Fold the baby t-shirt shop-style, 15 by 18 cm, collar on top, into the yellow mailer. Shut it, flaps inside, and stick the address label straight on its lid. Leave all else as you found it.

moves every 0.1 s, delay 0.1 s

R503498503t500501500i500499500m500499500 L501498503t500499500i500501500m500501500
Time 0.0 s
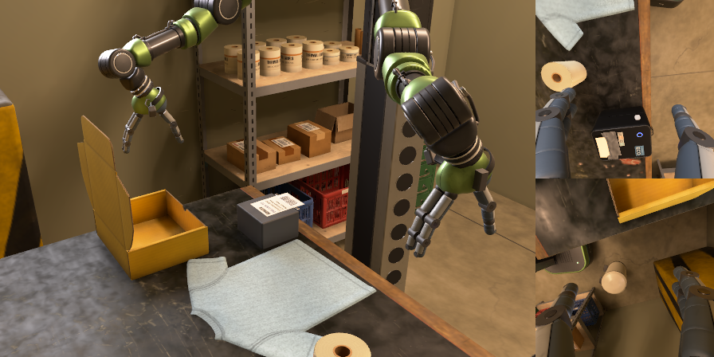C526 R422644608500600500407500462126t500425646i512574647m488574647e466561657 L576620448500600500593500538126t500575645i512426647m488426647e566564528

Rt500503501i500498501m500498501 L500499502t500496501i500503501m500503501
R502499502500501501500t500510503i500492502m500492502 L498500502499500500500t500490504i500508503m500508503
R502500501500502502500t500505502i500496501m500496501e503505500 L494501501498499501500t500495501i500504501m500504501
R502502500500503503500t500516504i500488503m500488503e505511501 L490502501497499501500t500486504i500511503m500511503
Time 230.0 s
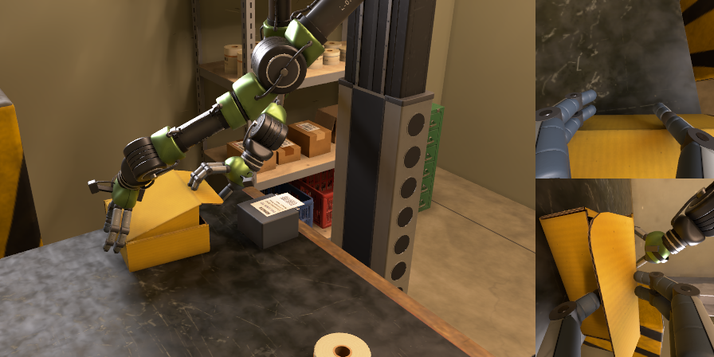C526 R456658563413523457479403490016t500485641i512518643m488518644e509596665 L408672532464591482464504593078t500548646i512453647m488453647e506573539

R503489505496500507500
R503489505496500507500t500499501i500500501m500500501
R503489505496500507500m500498500
R503490505497500507500t500501500i500499500m500499500
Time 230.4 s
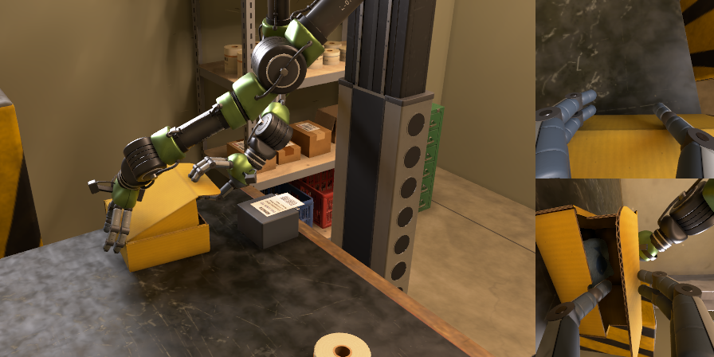C526 R457655564411515456486401494034t500474645i512525647m488526647e508595667 L408672532464591482464504593078t500548646i512453647m488453647e506573539

R503491505497500507500t500507498i500495498m500494498
R503491504497500507500t500503500i500496500m500496500
R503491504496500507500t500504500i500496500m500495500
R503490504496500507500t500503501i500497501m500496501
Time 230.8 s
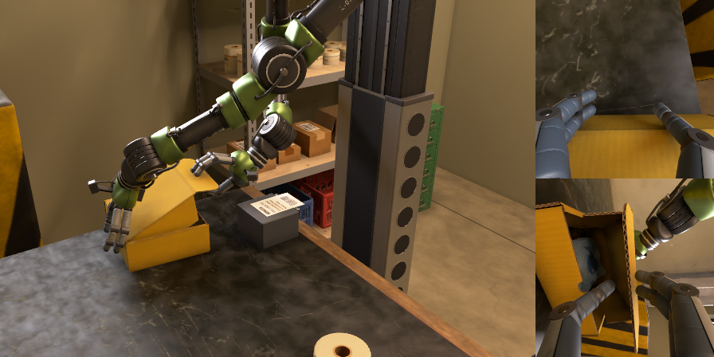C526 R457651566411506456494400498025t500479644i512521646m488521646e507595669 L408672532464591482464504593078t500548646i512453647m488453647e506573539

R503491504497500507500t500500501i500499500m500499500
R503492504497500506500t500506498i500494498m500494498
R503493504498500505500t500503500i500497500m500497500
R502495503498500504500t500504499i500498500m500497500
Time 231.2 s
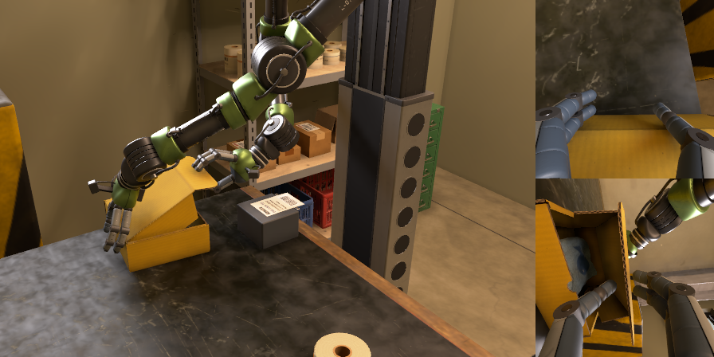C526 R458648567410497456502400502020t500481645i512518646m488518646e506594670 L408672532464591482464504593078t500548646i512453647m488453647e506573539

R502496502499500503500t500509497i500494498m500493498
Rt500502500i500499500m500498500
Rt500508497i500493498m500493498
Rt500495502i500502501m500503501
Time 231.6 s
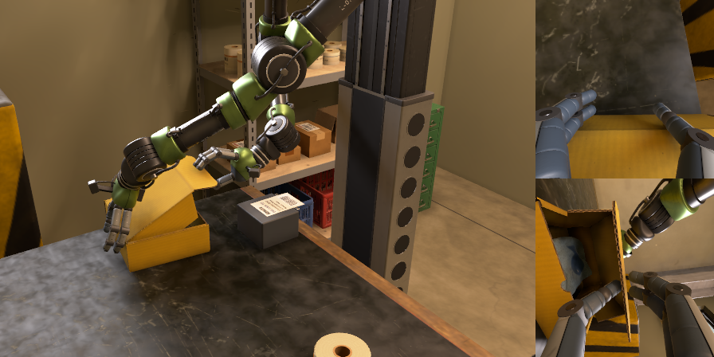C526 R458647568411493456506400503007t500489643i512513645m488512645e506594670 L408672532464591482464504593078t500548646i512453647m488453647e506573539

Rt500495502i500502501
Ri500503502
hold
R501499500
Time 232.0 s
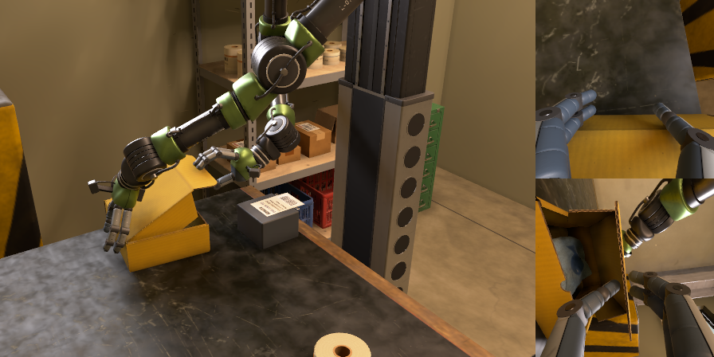C526 R458647568411493456506400503013t500484645i512515646m488514646e506594670 L408672532464591482464504593078t500548646i512453647m488453647e506573539

R501498500
R500497500
R500496500
R500495500
hold
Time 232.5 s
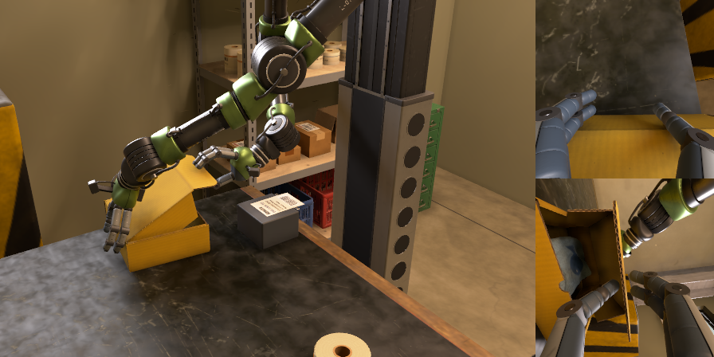C526 R458646568411493456506400503013t500484645i512515647m488514646e506594671 L408672532464591482464504593078t500548646i512453647m488453647e506573539

hold
hold
hold
Rt500504500i500495500m500496500
hold
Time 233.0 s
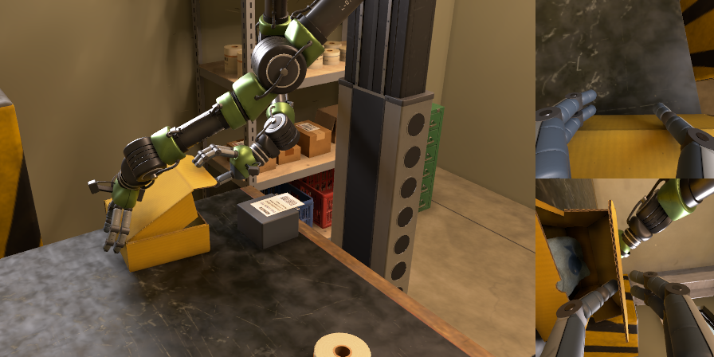C526 R458645568411493456506400503013t500484645i512515647m488514646e506594671 L408672532464591482464504593078t500548646i512453647m488453647e506573539

Rt500505500i500494500
Rt500505500i500494499m500496500
Rt500505500i500494499m500496500
Rt500505500i500495500m500496500
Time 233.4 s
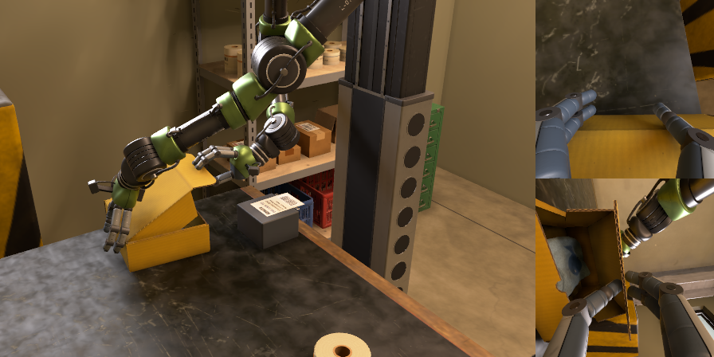C526 R458645568411493456506400503002t500490645i512508647m488510646e506594671 L408672532464591482464504593078t500548646i512453647m488453647e506573539

Rt500499500i500501500m500496500
Rt500503498i500497498m500499499
Rt500509495i500493496m500495497
Rt500515493i500489495m500491496
Rt500515493i500488495m500490496 Lt500501500i500499500m500499500
hold
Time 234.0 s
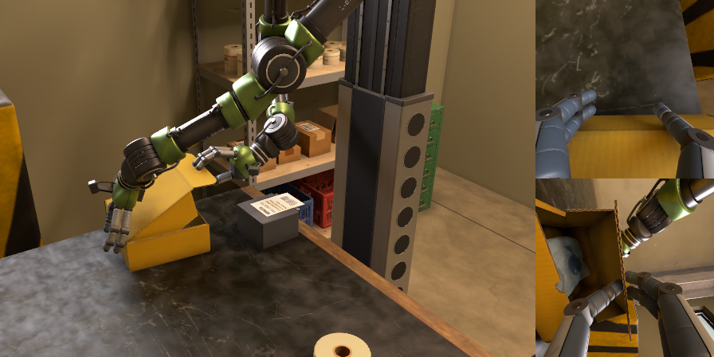C526 R458645568411493456506400503000t500492645i512507646m488508646e506594671 L408672532464591482464504593078t500548646i512453647m488453647e506573539

Rt500513494
Lt500501500i500499500
hold
Lt500501500
hold
R501500500500500501500
R500501499
R499502499499500502500
R498504498498500503500
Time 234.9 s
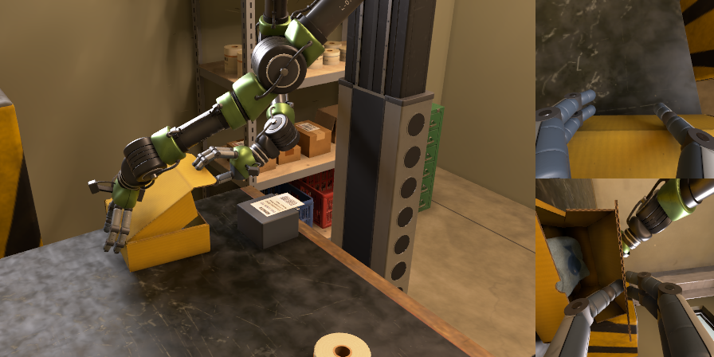C526 R458645568411493456507400503000t500493645i512507646m488507646e506594671 L408672532464591482464504593080t500549646i512452647m488452647e506573539

R497505498498500504500
R496506497498500504500
R496506497498500505500
R496506497498500505500
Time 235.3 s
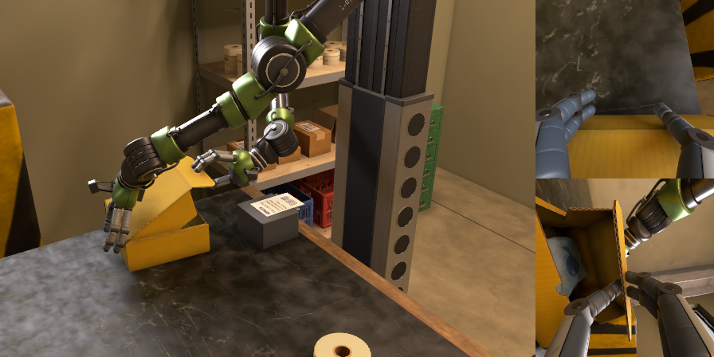C526 R457647567411488456511401506000t500492645i512507646m488507646e506595669 L408672532464591482464504593080t500549646i512452647m488452647e506573539

R496506497498500505500
R495506497497500505500
R495505497497500505500
R495505497497500505500
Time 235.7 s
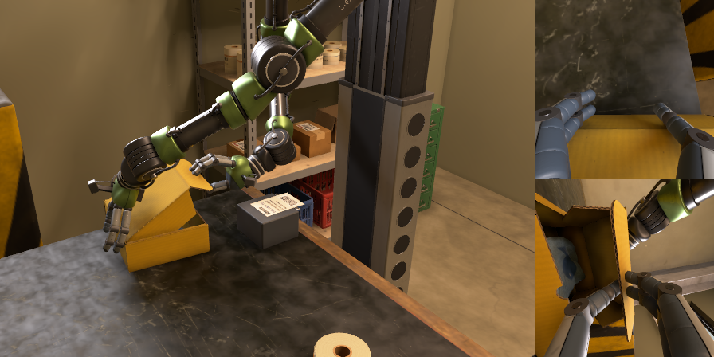C526 R455649567412481456517402509000t500492645i512507646m488507646e507596666 L408672532464591482464504593080t500549646i512452647m488452647e505572539

R496505497498500505500 Lt500501499
R496506497498500505500
R497505497498500504500
R497505498498500503500 Lt500501500
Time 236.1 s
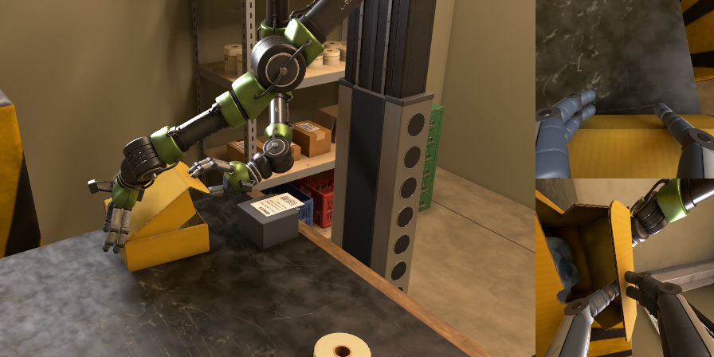C526 R454650566414474457523403512000t500492645i512507646m488507646e507597662 L408672532464591482464504593080t500549645i512452647m488452647e505572539

R497503498499500502500
hold
R498501499500501501500
R499501499
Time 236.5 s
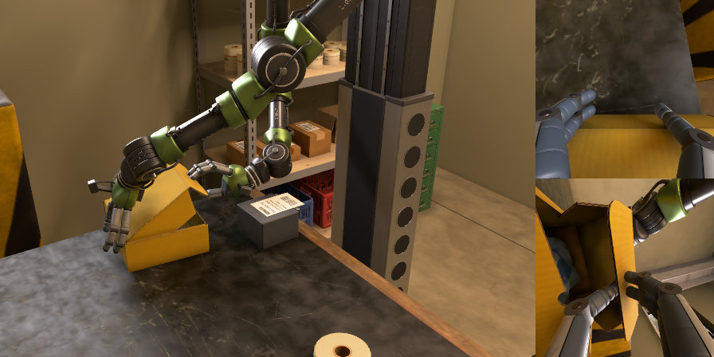C526 R454651566414471457526404513000t500491645i512507646m488507646e507597660 L408672532464591482464504593080t500549645i512452647m488452647e505572539

hold
hold
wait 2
Rt500511495i500491497m500492497
R499501499501500498500t500504498i500497499m500497499 Lt500500501
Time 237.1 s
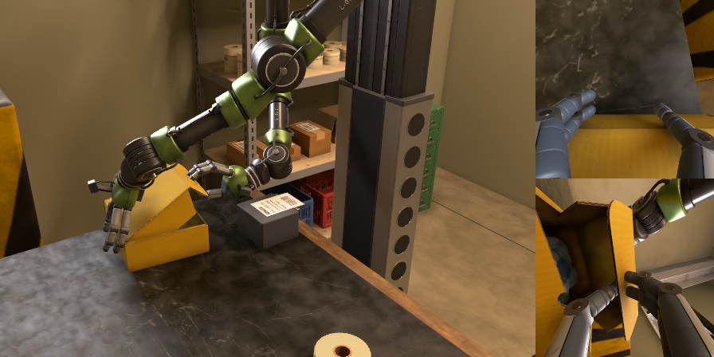C526 R454652566414470458527405514000t500491645i512507646m488507646e507597659 L408672532464591482464504593080t500549645i512452647m488452647e505572539

R499503499t500499500i500501500m500501500
R499504499502500496500t500498500i500502500m500502500
R498505499503500495500t500500499i500501500m500501500
R498506499503500493500t500499500i500501500m500501500
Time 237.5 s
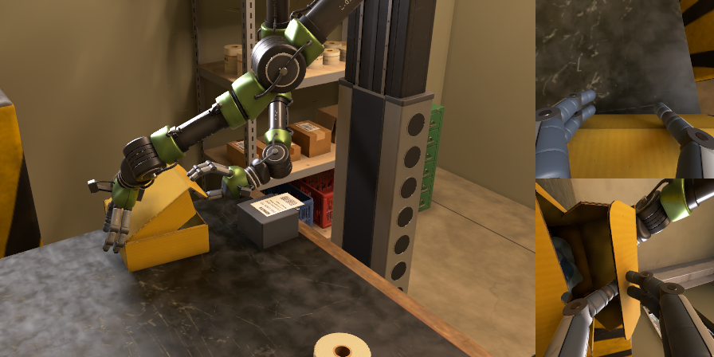C526 R453653566414473458524404512004t500489646i512510646m488510646e507597659 L408672532464591482464504593080t500549646i512452647m488452647e505572539

R498507499504500493500t500496500i500503500m500503500 Lt500500499
R499508499504500492500t500490500i500508500m500509500 Lm500501500
R499507499505500491500t500494500i500504500m500505500
R499506499505500490500t500493500i500508499m500509500
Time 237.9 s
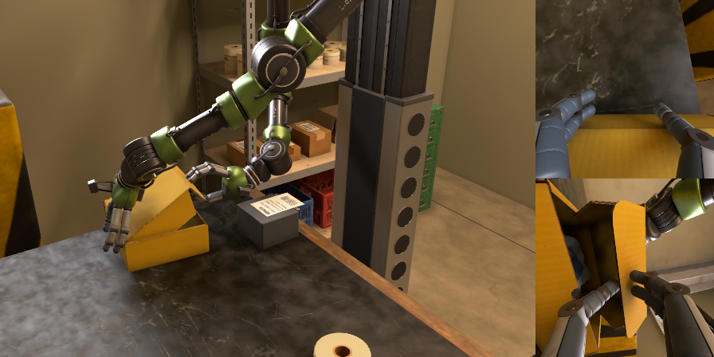C526 R453655565412482457516402508017t500483646i512517647m488517646e508597660 L408672532464591482464504593080t500549645i512452647m488452647e505572539

R500505499505500489500t500497500
R500504499505500489500m500505500
R501503500505500489500m500502500
R500502500505500489500i500498500 Lt500501500
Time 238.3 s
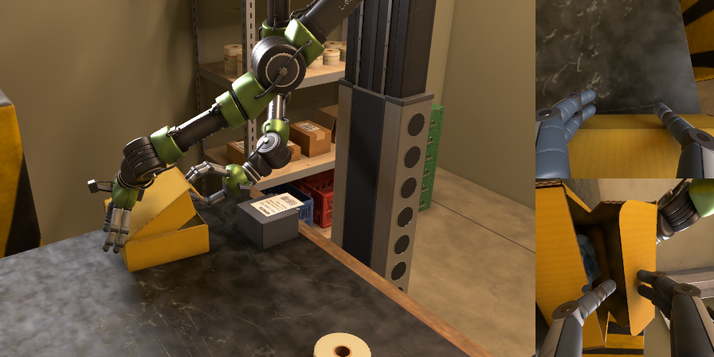C526 R453657565410495456504400503029t500479646i512525646m488525646e508596663 L408672532464591482464504593079t500549645i512452647m488452647e505572539

R500501500505500490500i500496500m500498500
R500501500504500492500i500495500m500497500
R500500500503500495500i500494500m500496500
Ri500494499m500496500
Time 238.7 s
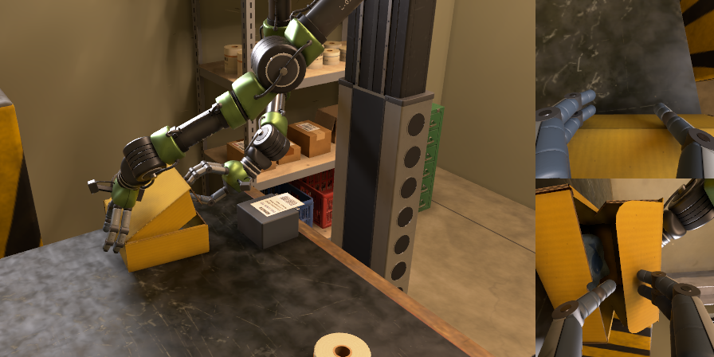C526 R453658565410506456494400498028t500479646i512524647m488524646e509596665 L408672532464591482464504593080t500549645i512452647m488452647e505572539

R500500499i500494499m500496500
Ri500494499 Lm500499500
Lm500499500
Rm500498500
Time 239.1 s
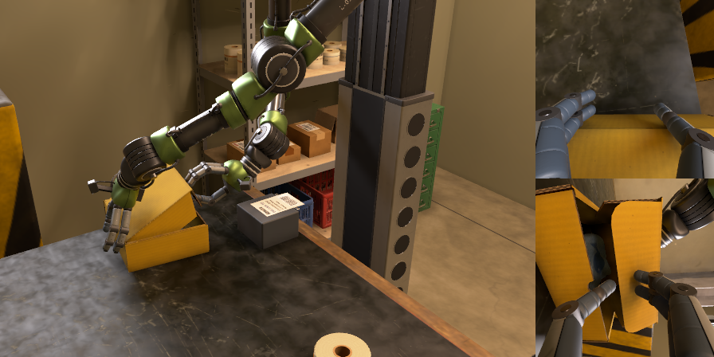C526 R453658565411508456493400497024t500479646i512520646m488520646e509596665 L408672532464591482464504593080t500549645i512452647m488452647e505572539

Ri500496500m500499500
R500500500501500499500 Lm500501500
R500500500501500497500
R501500500502500496500
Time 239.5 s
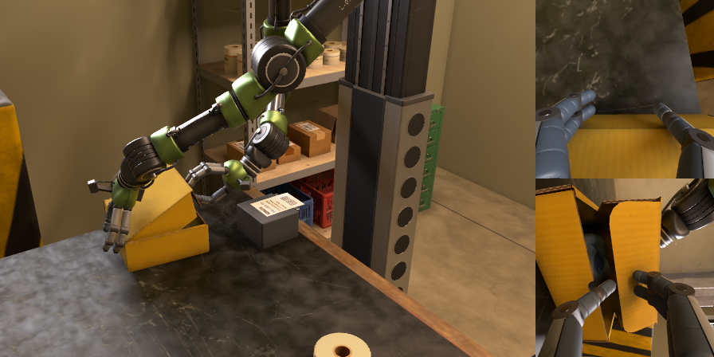C526 R453658565411508456492400496023t500479646i512519646m488519646e509596665 L408672532464591482464504593080t500549645i512452647m488452647e505572539

R501500500503500494500i500498500m500501500
R501500500504500493500i500499500
R501500500504500492500 Lt500501501
R501501500504500492500t500498500i500502501m500502501
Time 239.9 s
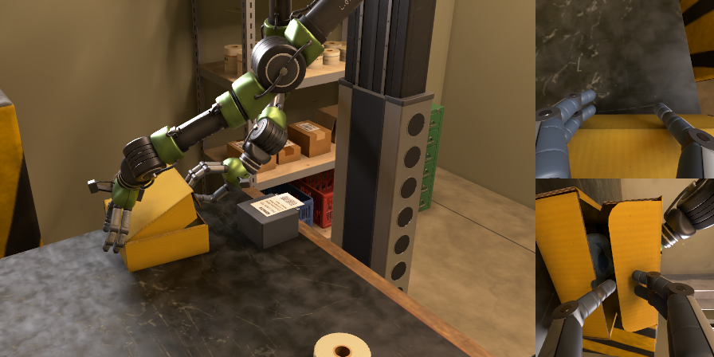C526 R453658566411516456486401493023t500479646i512518646m488520646e510595666 L408672532464591482464504593080t500549645i512452647m488452647e505572539

R501503500504500492500
R501504500504500493500t500497500i500504501m500503501
R501505500503500494500i500504500m500502500
R501506500502500495500t500497500i500506500m500504500 Lt500500499
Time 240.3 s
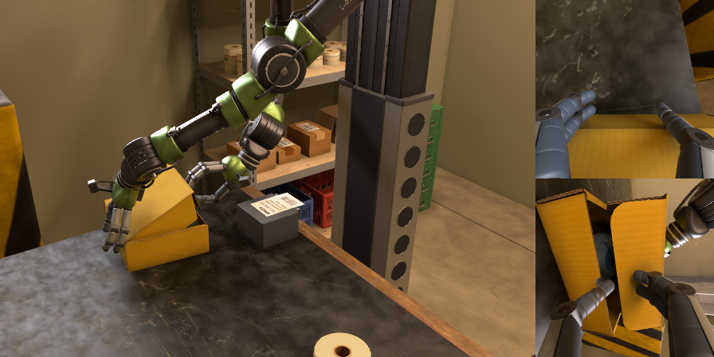C526 R454660566413525457478403489028t500477646i512521647m488523647e511595667 L408672532464591482464504593080t500550646i512452647m488452647e505572539

R501506500502500496500i500506500 Lt500499499
R501506500502500497500t500497500i500507500m500504500 Lm500499500
R501506500
R500506500501500498500
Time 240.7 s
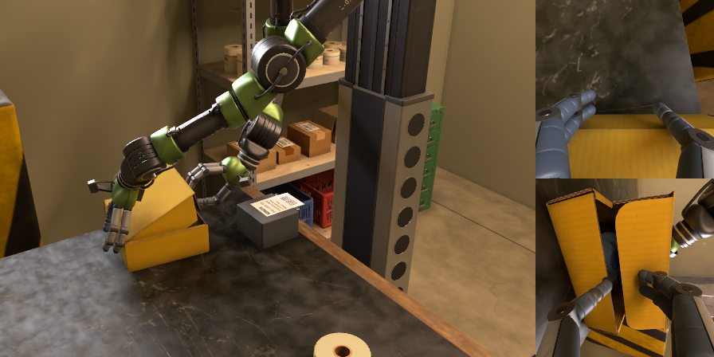C526 R454662566414529458474404487037t500473646i512527647m488528647e511595666 L408672532464591482464504593079t500549645i512452647m488452647e505572539

R500505499m500499500
hold
Ri500501500m500498500
Ri500500501m500497500 Lt500501500m500501500
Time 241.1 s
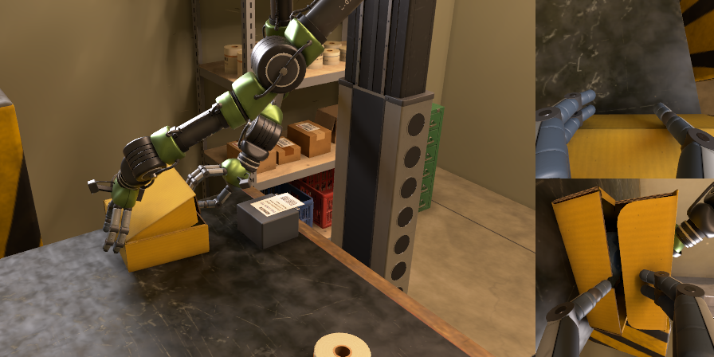C526 R454663566415530458473405487039t500473646i512528646m488529646e511596666 L408672532464591482464504593079t500549645i512452647m488452647e505572539

hold
Rm500497500
Ri500499500
hold
R500501499
hold
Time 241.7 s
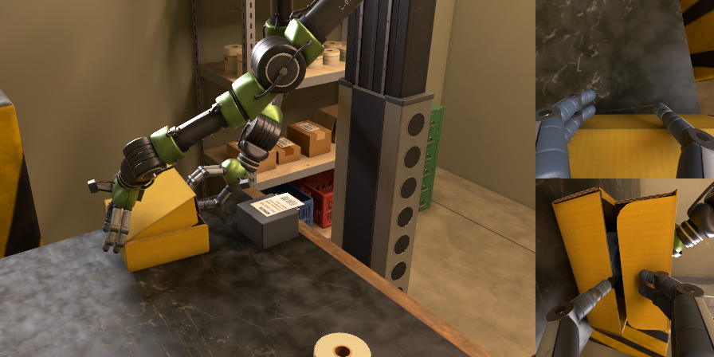C526 R454663566415531458473405487037t500473646i512528646m488526646e511596666 L408672532464591482464504593080t500549645i512452647m488452647e505572539

R500503499i500499501
R500504499m500501501
R500506499501500499500
R500506499501500498500i500499500
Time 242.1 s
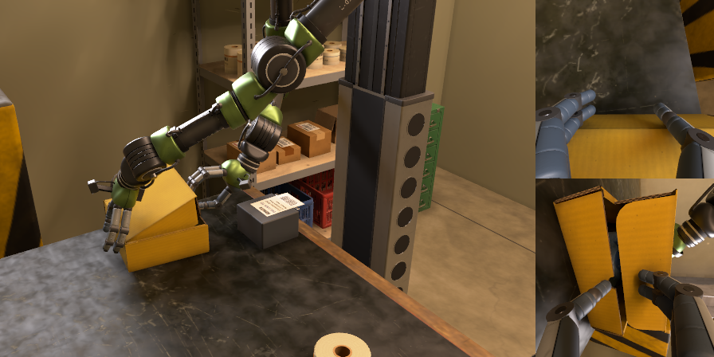C526 R454664566415531458472405487036t500473646i512527647m488526646e511596665 L408672532464591482464504593080t500549645i512452647m488452647e505572539

R501507500501500497500i500499500
R501507500501500497500m500501500
R501507500502500497500i500499500
R501507500502500497500
